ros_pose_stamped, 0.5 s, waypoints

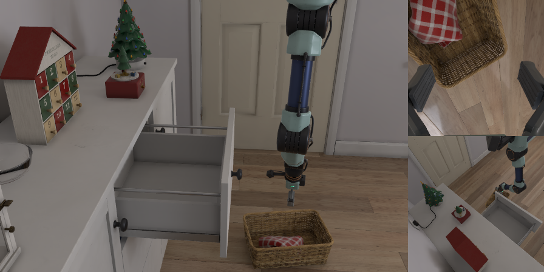R -42 -219 314, -7 -36 -93, -15 -92 37, 96. Base. Camera 174 1260 1329, 9 -89 -45, -100 -10 0
pose: {position: {x: -0.0420, y: -0.2189, z: 0.3145}, orientation: {x: 0.979, y: -0.082, z: -0.020, w: 0.186}}
gripper: {position: 0.0960}
base: {forward: 0.0000, left: 0.0000, turn_left: 0.000}

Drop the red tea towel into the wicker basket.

pose: {position: {x: -0.0417, y: -0.2160, z: 0.3689}, orientation: {x: 0.979, y: -0.082, z: -0.020, w: 0.188}}
base: {forward: 0.0000, left: -0.0002, turn_left: 0.000}
